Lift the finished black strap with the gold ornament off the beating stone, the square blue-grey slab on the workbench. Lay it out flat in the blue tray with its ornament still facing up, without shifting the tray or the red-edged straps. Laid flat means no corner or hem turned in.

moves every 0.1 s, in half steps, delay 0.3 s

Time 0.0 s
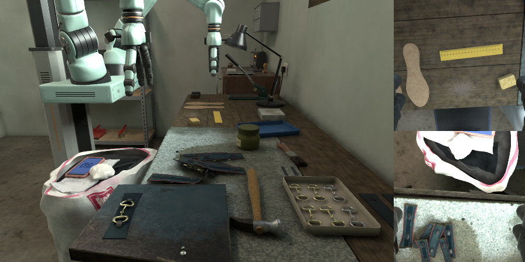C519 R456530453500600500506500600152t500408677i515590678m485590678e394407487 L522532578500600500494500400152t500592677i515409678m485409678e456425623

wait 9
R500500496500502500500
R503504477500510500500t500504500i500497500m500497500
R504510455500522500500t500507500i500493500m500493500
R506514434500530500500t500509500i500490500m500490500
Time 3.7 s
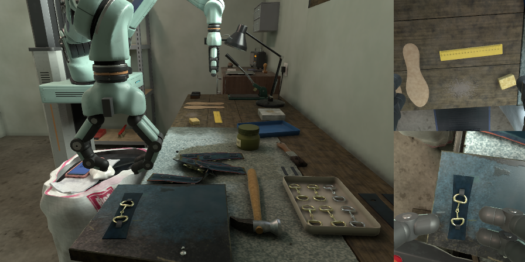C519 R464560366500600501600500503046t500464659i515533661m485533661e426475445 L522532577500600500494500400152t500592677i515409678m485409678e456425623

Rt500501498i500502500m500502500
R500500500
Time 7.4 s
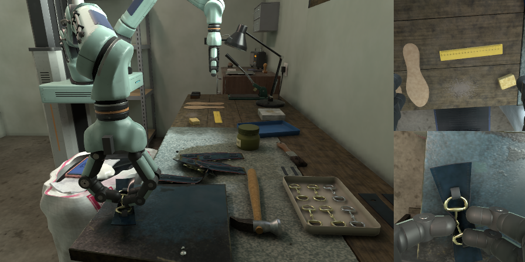C519 R465574362501600497600499500009t500484656i515517658m485514657e426486443 L522532577500600500494500400152t500592677i515409678m485409678e456425623

Rt500500501m500500501
hold
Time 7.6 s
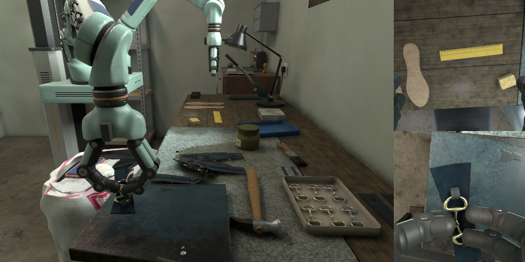C519 R465568362501600497600499500009t500484656i515516659m485514658e426483443 L522532577500600500494500400152t500592677i515409678m485409678e456425623

hold
Rm500500501
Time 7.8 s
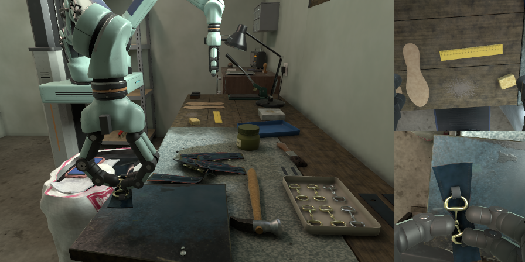C519 R465566362501600497600499500010t500483657i515517660m485515658e426482444 L522532578500600500494500400152t500592677i515409678m485409678e456425623

hold
Ri500499500
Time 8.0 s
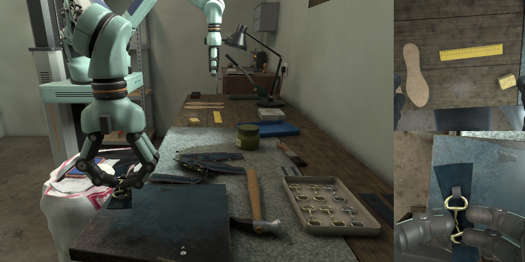C519 R465567362501600497600499500011t500483658i515517660m485515659e426482443 L522532577500600500494500400152t500592677i515409678m485409678e456425623

R511490514
R524476532500502500500
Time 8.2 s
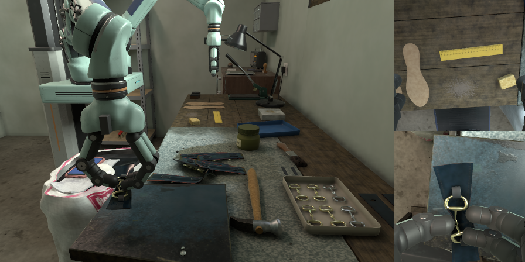C519 R465566362501600497600499500011t500482658i515517660m485515659e426482443 L522532577500600500494500400152t500592677i515409678m485409678e456425623

R542466554501510498500
R552464570503520499500
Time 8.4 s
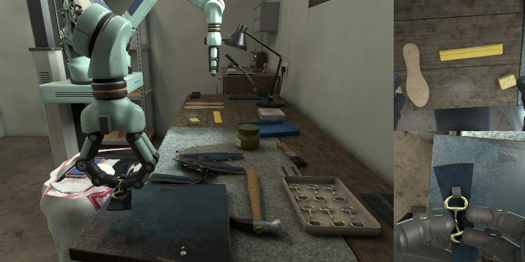C519 R465567362501600497600499500011t500482658i515517660m485515660e426482443 L522532577500600500494500400152t500592677i515409678m485409678e456425623

R560468581503526499500
R565472586504528497500
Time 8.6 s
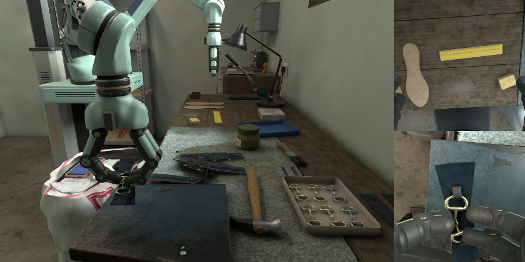C519 R467565365501600497600499499011t500482658i515517660m485515660e427476445 L522532577500600500493500400152t500592677i515409678m485409678e456425623

R567476589504530497500
R567480589504530497500
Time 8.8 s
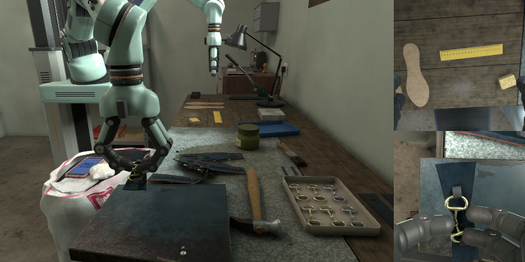C519 R472561372502600497600498493011t500482658i515517660m485515660e429468449 L522532578500600500494500400152t500592677i515409678m485409678e456425623

R569486590504528497500
R567488589505528498500
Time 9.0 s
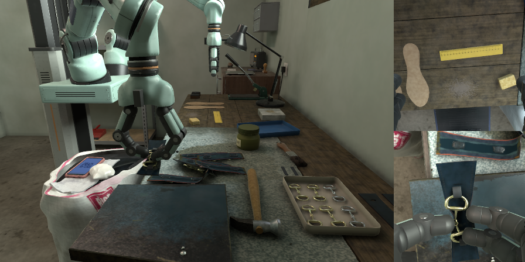C519 R479558381503600498598497483011t500482658i515517660m485515660e432460454 L522532578500600500494500400152t500592677i515409678m485409678e456425623

R566488591505528498500
R568490592503528499500
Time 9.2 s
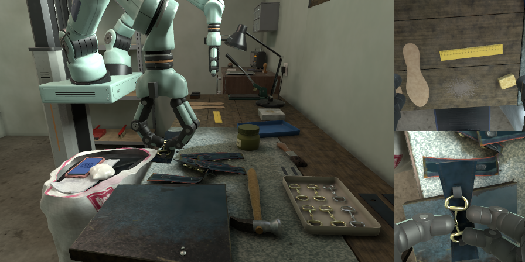C519 R486556391504600499596496472011t500482658i515517660m485515660e435454459 L522532577500600500494500400152t500592677i515409678m485409678e456425623

R569492590503528499500
R569494590504528497500
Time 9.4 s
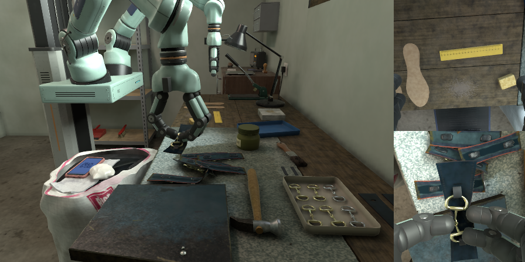C519 R493555400504600500592496462011t500482658i515517660m485515660e438451464 L522532577500600500494500400152t500592677i515409678m485409678e456425623

R567498589504528497500
R568498592504528497500
